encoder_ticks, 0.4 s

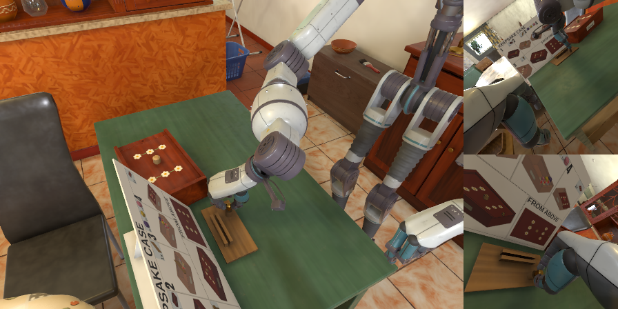R joints 59 9 -59 69 5 -102 77, 769 -46 55, -16 -20 -97, 77 -64 0, 2, tips 21 41 153, 24 71 155, 9 55 80. L joints 10 47 -8 118 44 -65 7, 552 329 105, 0 0 -100, -94 35 0, 33, tips 21 -21 153, 22 -95 154, 9 -54 93. Torso joints 552. Base. Camera 1061 368 695, -44 -60 -67, -81 59 0
2715,2146,1382,2837,2101,882,2927,2,21,41,153,24,71,155,9,55,80,2159,2588,1952,3394,2546,1305,2125,33,21,-21,153,22,-95,154,9,-54,93,552,0,0,2048

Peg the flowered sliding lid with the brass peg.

2737,2172,1408,2899,2115,827,2893,0,24,55,149,26,58,151,9,55,79,2158,2587,1951,3394,2545,1304,2125,33,21,-20,154,22,-94,155,9,-54,92,553,0,0,2048
